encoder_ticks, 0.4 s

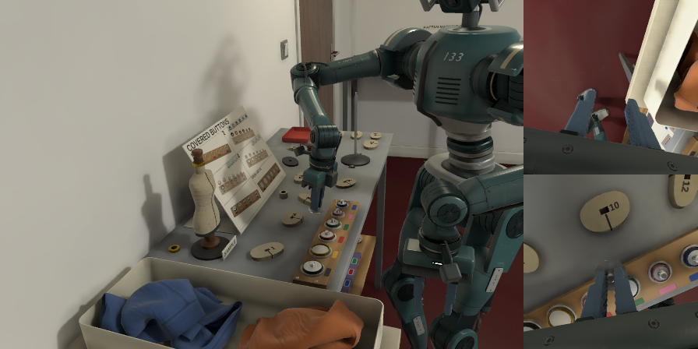R joints 84 18 -106 96 -104 80 -44, 435 -58 83, 8 -13 -99, -82 -57 1, 11. L joints 83 74 -100 98 -94 73 -106, 421 417 101, -1 -1 -100, 76 -65 0, 40. Torso joints 480. Base. Camera 876 932 661, -26 -88 -40, -95 31 -8
3006,2256,841,3144,865,2955,1553,11,2988,2888,908,3161,979,2882,840,40,480,0,0,2048

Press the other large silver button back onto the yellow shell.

2986,2049,867,2875,901,2963,1470,0,2989,2889,909,3161,981,2884,839,40,479,0,0,2048
